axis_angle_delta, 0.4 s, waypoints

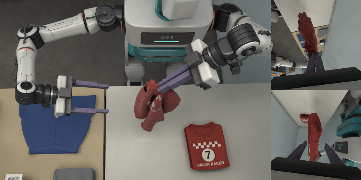R 396 -232 405, -3 93 -38, -100 -3 0, 80. L 398 -43 548, 25 -69 -67, 97 12 23, 5. Base. Camera 621 -116 1246, -29 -1 -96, 0 100 -1

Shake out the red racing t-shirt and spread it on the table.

right position: 0.2 0.1 -0.2; rotation: 0.76 -0.65 0.01 0.8
left position: 0.1 0.1 -0.1; rotation: 0.01 0.01 1.00 1.0; gripper: 0.0
base: 0.0 0.0 0.0
